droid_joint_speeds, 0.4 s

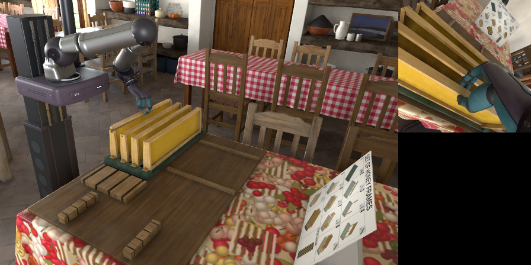R joints -21 73 59 131 66 -91 -25, 240 275 940, 2 -3 -100, 100 -1 2, 14, tips 15 32 124, 23 61 125, 7 62 125, -10 43 56, -22 41 51. Torso joints 825. Base. Camera 1100 -802 1526, -41 79 -45, 88 48 5

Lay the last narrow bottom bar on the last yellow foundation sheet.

[-0.01, 0.01, 0.00, -0.02, 0.00, 0.00, -0.01, 0.99, -0.001, 0.003, 0.000, 0.000, 0.000, 0.000, 0.000, 0.000, 0.000, 0.000, 0.000, 0.000, 0.000, 0.000, 0.000, 0.000, 0.000, 0.000, 0.000]
